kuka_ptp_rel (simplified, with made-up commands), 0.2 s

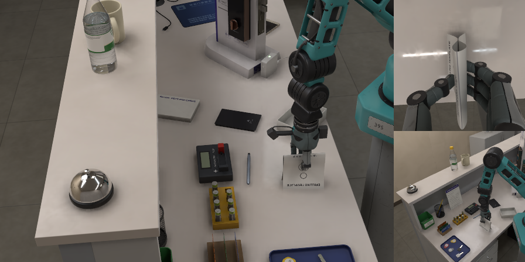R joints 20 41 135 0 4 115, 339 -116 818, 0 0 -100, -71 -70 0, 6, tips 0 -11 118, 19 10 121, 0 10 121, -19 10 121. Camera 1356 502 1894, -56 -54 -63, -66 75 -5

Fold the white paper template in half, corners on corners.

PTP_REL {A1 -0.06, A2 -1.55, A3 0.11, A4 0.00, A5 1.43, A6 0.05}
GRIP(0.2)
SET_thumb({thumb_x 0.0, thumb_y 1.5, thumb_z 0.5})
SET_index({index_x 0.0, index_y -1.0, index_z 0.4})
SET_middle({middle_x 0.0, middle_y -1.0, middle_z 0.4})
SET_ring({ring_x 0.0, ring_y -1.1, ring_z 0.4})
